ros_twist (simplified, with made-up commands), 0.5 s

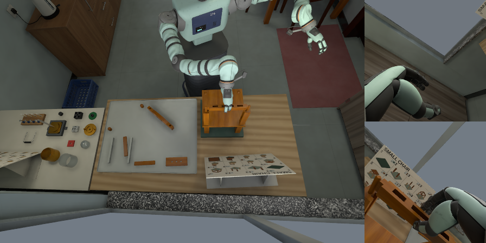R 662 -113 1178, 4 1 -100, 92 -40 3, 15, tips 12 23 104, 18 50 106, 3 51 105. L 519 441 1163, 38 24 -89, -89 -16 -42, 43, tips 12 -11 105, 17 -67 106, 4 -67 106. Base. Camera 1004 -351 2007, -39 1 -92, 31 94 -12

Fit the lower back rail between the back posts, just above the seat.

right_twist: {linear: {x: 0.001, y: 0.000, z: -0.028}, angular: {x: 0.00, y: 0.00, z: 0.00}}
right_gripper: {position: 0.001}
right_thumb: {thumb_x: 0.000, thumb_y: 0.000, thumb_z: 0.000}
right_index: {index_x: 0.000, index_y: 0.000, index_z: 0.000}
right_middle: {middle_x: 0.000, middle_y: 0.000, middle_z: 0.000}
left_twist: {linear: {x: 0.000, y: 0.000, z: 0.000}, angular: {x: 0.00, y: 0.00, z: 0.00}}
left_gripper: {position: 0.043}
left_thumb: {thumb_x: 0.000, thumb_y: 0.000, thumb_z: 0.000}
left_index: {index_x: 0.000, index_y: 0.000, index_z: 0.000}
left_middle: {middle_x: 0.000, middle_y: 0.000, middle_z: 0.000}
cmd_vel: {linear: {x: 0.000, y: 0.000}, angular: {z: 0.000}}
